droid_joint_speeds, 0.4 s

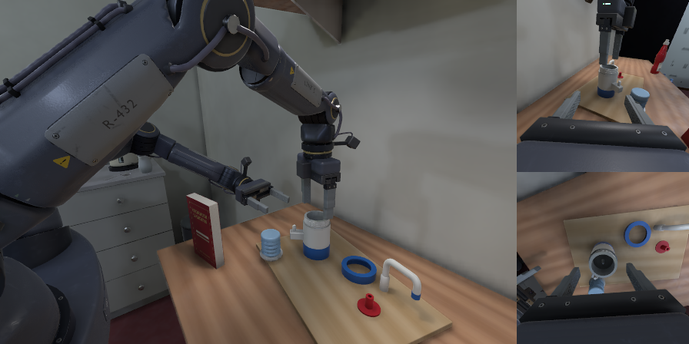R joints -6 53 -1 61 -20 69 33, 616 -174 141, 0 0 -100, -34 -94 0, 86. L joints 22 79 35 64 34 53 58, 618 -23 96, 10 -98 -16, -100 -10 0, 82. Torso joints 481. Base. Camera 195 -509 387, 58 77 -29, 79 -61 -5

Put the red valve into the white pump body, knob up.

[0.02, 0.05, -0.01, 0.04, -0.01, -0.09, 0.01, 0.22, 0.00, 0.00, 0.00, 0.00, 0.00, 0.00, 0.00, 0.25, 0.000, 0.000, 0.000, 0.000]
